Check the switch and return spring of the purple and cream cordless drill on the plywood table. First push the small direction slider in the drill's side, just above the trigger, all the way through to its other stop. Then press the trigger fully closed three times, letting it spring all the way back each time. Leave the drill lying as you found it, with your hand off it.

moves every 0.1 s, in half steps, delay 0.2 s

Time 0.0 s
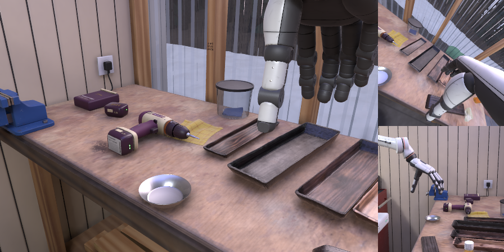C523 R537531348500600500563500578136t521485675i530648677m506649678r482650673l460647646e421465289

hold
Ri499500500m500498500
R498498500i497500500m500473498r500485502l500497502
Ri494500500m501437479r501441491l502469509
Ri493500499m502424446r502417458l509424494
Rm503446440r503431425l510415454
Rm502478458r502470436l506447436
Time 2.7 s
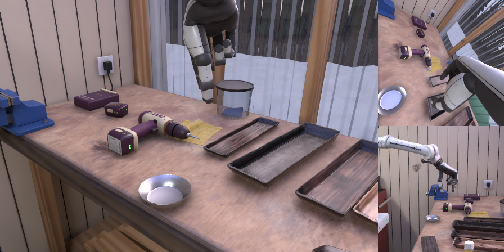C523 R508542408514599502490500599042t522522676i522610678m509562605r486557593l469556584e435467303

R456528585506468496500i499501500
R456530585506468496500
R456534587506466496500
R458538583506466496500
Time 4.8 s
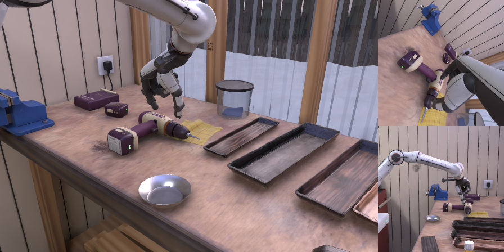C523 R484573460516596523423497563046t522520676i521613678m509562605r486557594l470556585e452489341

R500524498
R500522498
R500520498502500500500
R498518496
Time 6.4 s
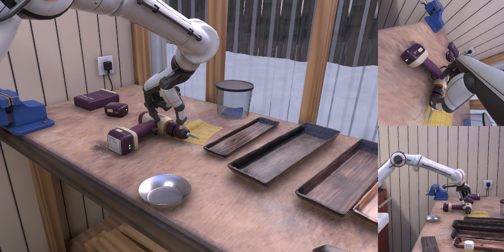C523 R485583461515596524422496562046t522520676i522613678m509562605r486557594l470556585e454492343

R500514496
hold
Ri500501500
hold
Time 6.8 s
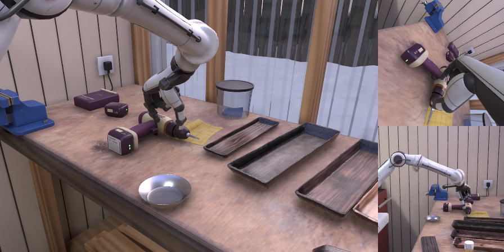C523 R485583461514596525422495562046t522520676i521613678m509562605r486557594l470556585e454492343

hold
R500510498
R502494498
R498476500
R478466507
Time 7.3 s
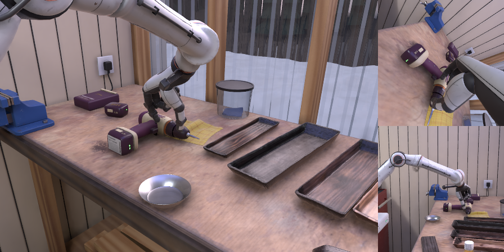C523 R485583461514596525422495562046t522520676i521613678m509562605r486557594l470556585e454492343

R456466515
R445480520
R443494522
R454500517i500499500
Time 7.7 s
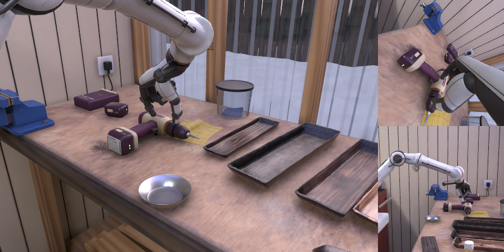C523 R480578463515596524422497562046t522520676i521614678m509562605r486557594l470556585e451490343

R470502511
R484500502
hold
hold
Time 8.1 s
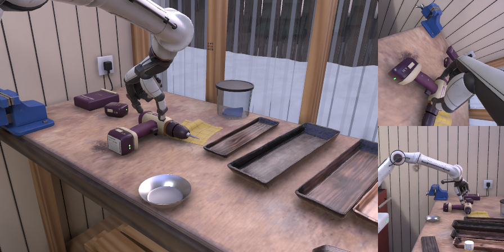C523 R471578467516596523422497562046t522520676i521613678m509562605r486557594l470556585e447490344

hold
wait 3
R500496494
hold
hold
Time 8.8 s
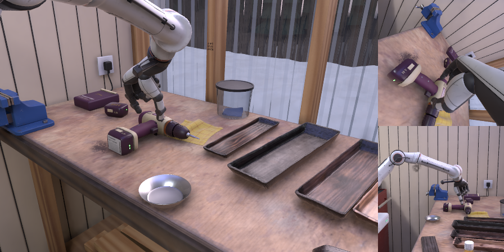C523 R470578467515596524422497562046t522520676i521613678m509562605r486557594l470556585e447490344

hold
R502512500
R502528502
R502540502
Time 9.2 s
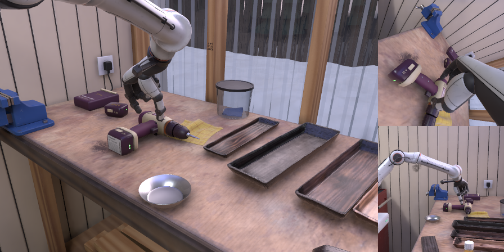C523 R470578467515596524422497562046t522520676i521613678m509562605r486557594l470556585e447489344

R500542500
R500542500
R500534500t500503501i500497500
R500526498t500506500i500494499m500500499r500500499l500500499
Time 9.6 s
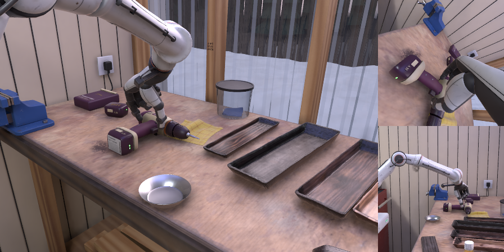C523 R470586467515596524422497562046t522520676i521613678m509562605r486557594l470556585e448492346

R498516496t500502500i500498500m500500501r499500500l500499500
Rm500500501l500499500
Rl500500501
hold
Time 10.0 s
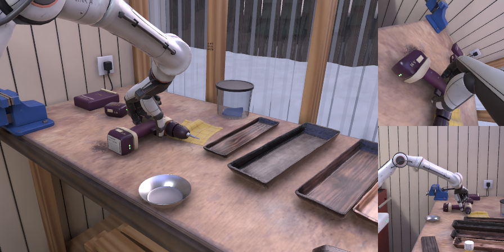C523 R470592468515596524422497562040t522524676i521609678m509562605r486557594l470555584e448494348

Rt500503500i500497500r501500500
Rt500509500i500491500l501500499
Rt500513500i500488500
Rt500506500i500488500
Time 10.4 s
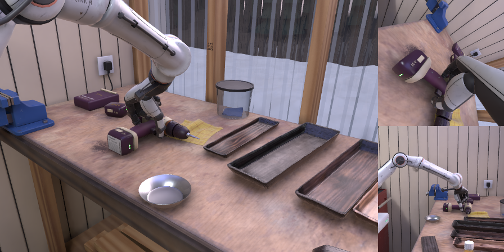C523 R470592468515596524422497562040t522524676i521609678m509562606r486557594l470555585e448494348

R500498498t499500500i500498500m500500499
Rt500510498i501488497m500500497r499501498l500501498
Rt502524495i503478494m500499495r500500496l500500496
Rt503532492i504470491m500500495r500500496l501500496
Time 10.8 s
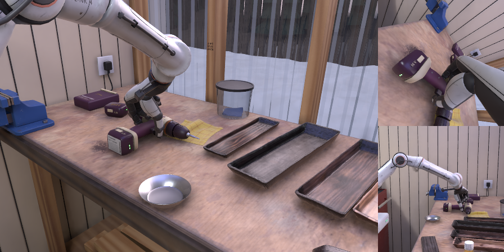C523 R470592468515596524422497562033t521527677i521602679m509562605r486557594l470555584e448494348

Rt502527493m500500495r500500496l501501496
Rt502528492i504470491m500500495r500500496l501501496
Rt502528493m500500496r500500496
Rm500500496r500501496l500501497
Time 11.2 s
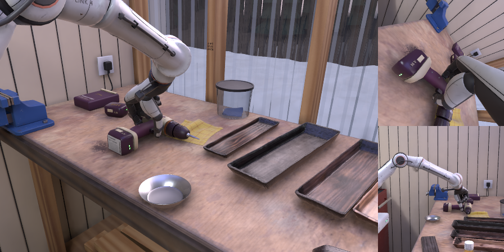C523 R470593468515596524422497562024t522534676i522599677m509561599r486557588l470556579e448494348

Rt501521495i502477494r500501498
Rt500507499i500492499m500500501r500500501l500500501
Rt500499500i500501500
Rt500499500m500500502
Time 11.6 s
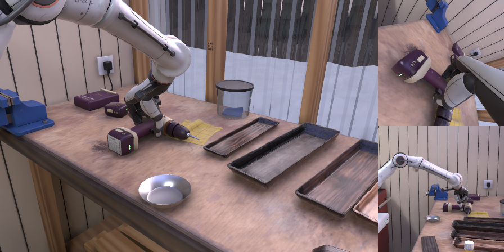C523 R470593468515596524422497562025t522534676i522599677m509561594r486557584l470558576e448494348

Rt501499500i501501500m500500501r500500501
Rt500501499i500500499
Rt500497500i500504500m500500502r500500502l501499501
Rt499493500i499509500m500500505r500500503l501499503
